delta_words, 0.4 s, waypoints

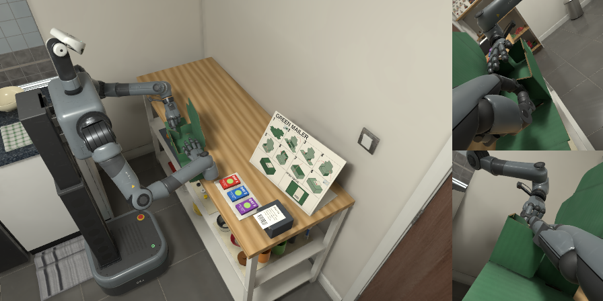R -183 1250 1173, -37 81 45, -21 -54 81, 25, tips 56 104 74, 33 138 102, 6 153 102, -22 144 97. L -295 1218 1395, 5 100 -8, -49 10 86, 0, tips 35 -77 95, 29 -108 121, 6 -40 65, -13 -37 59. Base. Camera 2113, 0 71 70, 100 0 0

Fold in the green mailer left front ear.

R left 4 down 18 near 3 tipnear 1 open 4t507497501i501504495m500500501r501497503 L left 4 up 7 near 34 tipaway 6 cw 6 tipleft 3t501500500i500496498m500500500r500500500 B500500500
